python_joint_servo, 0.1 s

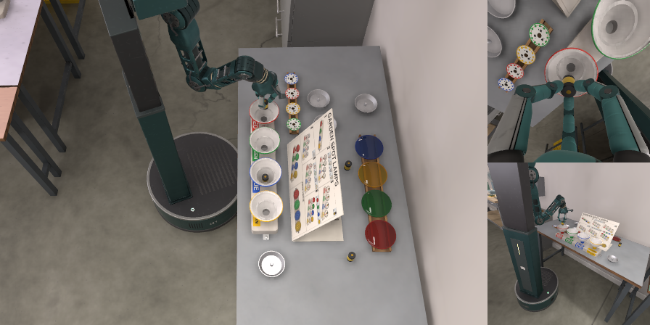R joints 47 0 138 26 -103 154, 313 -182 190, 1 0 -100, -99 12 -1, 21, tips 0 -19 152, 16 9 152, -16 9 152. Torso joints 755. Base. Camera -110 -1200 1741, 14 45 -88, 94 -35 -3
arm.servo_j([0.825, 0.001, 2.411, 0.450, -1.805, 2.685])
arm.gripper.move(0.021)
arm.move_thumb(0.000, -0.019, 0.152)
arm.move_index(0.016, 0.009, 0.152)
arm.move_middle(-0.016, 0.009, 0.152)
torso.move(0.755)
base.move(0.000, 0.000, 0.000)

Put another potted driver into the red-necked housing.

arm.servo_j([0.837, -0.013, 2.399, 0.444, -1.788, 2.669])
arm.gripper.move(0.006)
arm.move_thumb(0.000, -0.009, 0.148)
arm.move_index(0.003, 0.002, 0.145)
arm.move_middle(-0.003, 0.002, 0.145)
